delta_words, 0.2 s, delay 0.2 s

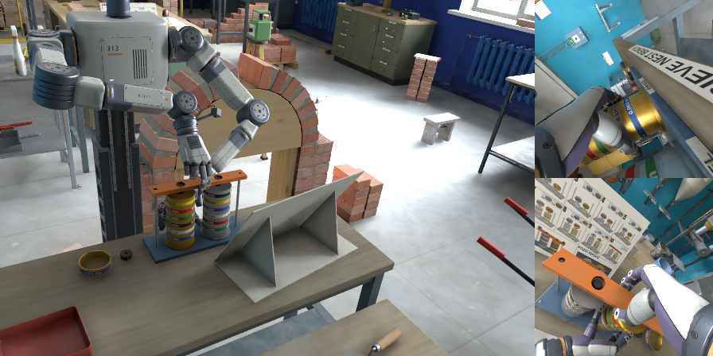R -131 649 1108, 0 100 0, 51 0 -86, 36, tips 15 21 124, 23 72 125, 7 72 125, -9 40 60, -21 39 54. L -182 784 1082, 27 21 -94, 96 0 28, 96, tips 15 9 124, 21 -101 126, 4 -104 125, -12 -104 122, -28 -102 103. Base. Camera 856, 5 49 87, 100 -10 0

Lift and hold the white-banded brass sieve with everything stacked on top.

R up 8 close 15t503532490i498483496m499484494r499501497l500502497 L right 0t501500500i501497499m500501500r500500500l500500500 B500500500
